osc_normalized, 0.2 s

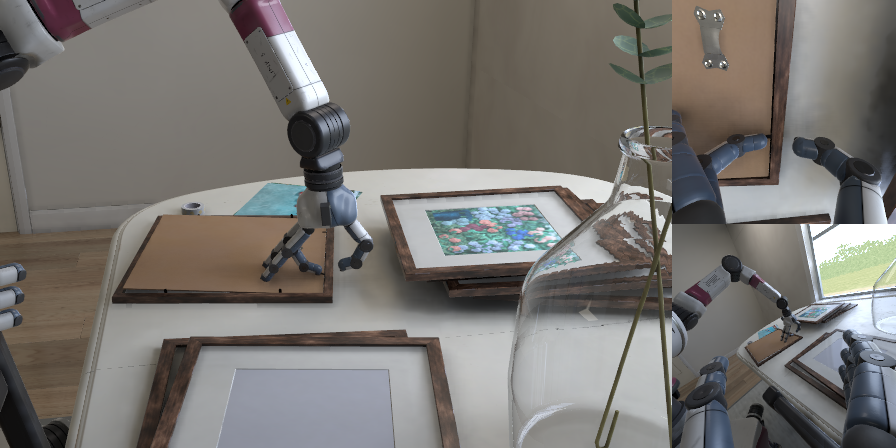R 568 -107 1038, -7 99 -7, 97 5 -24, 126, tips 0 -75 145, 23 74 147, 0 74 147, -23 74 147. L 535 513 776, 7 5 -100, 81 58 9, 25, tips 0 18 127, 23 -105 127, 0 -25 132, -23 -104 127. Camera 1219 -435 1333, -54 75 -38, 81 58 -1

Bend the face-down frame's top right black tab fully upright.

[0.000, 0.000, 0.000, 0.000, 0.000, 0.000, -1.00, 0.000, 0.000, 0.000, 0.000, 0.000, 0.000, 0.000, 0.000, 0.000, 0.000, 0.000, 0.000, -0.002, -0.001, 0.001, 0.002, -0.013, 0.002, 0.87, 0.000, -0.009, -0.003, 0.000, 0.000, 0.000, 0.000, 0.015, -0.008, 0.000, 0.000, 0.000]
